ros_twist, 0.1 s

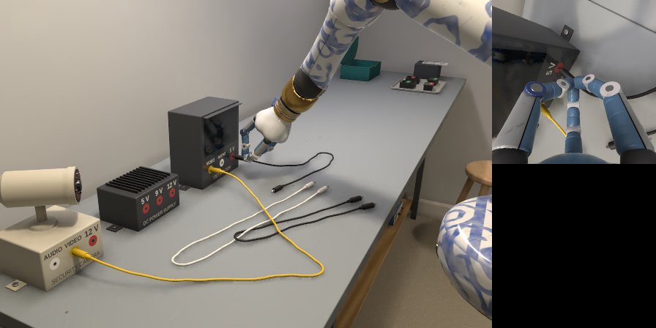R 699 -201 52, 62 -2 -79, -79 3 -62, 0, tips 0 -6 144, 7 3 145, -7 3 145. Base. Camera 187 771 455, 44 -82 -36, -88 -47 1

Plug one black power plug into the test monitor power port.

twist: {linear: {x: 0.019, y: -0.005, z: 0.001}, angular: {x: 0.00, y: 0.00, z: 0.00}}
gripper: {position: 0.020}
thumb: {thumb_x: 0.000, thumb_y: 0.000, thumb_z: 0.000}
index: {index_x: 0.000, index_y: 0.000, index_z: 0.000}
middle: {middle_x: 0.000, middle_y: 0.000, middle_z: 0.000}
cmd_vel: {linear: {x: 0.000, y: 0.000}, angular: {z: 0.00}}
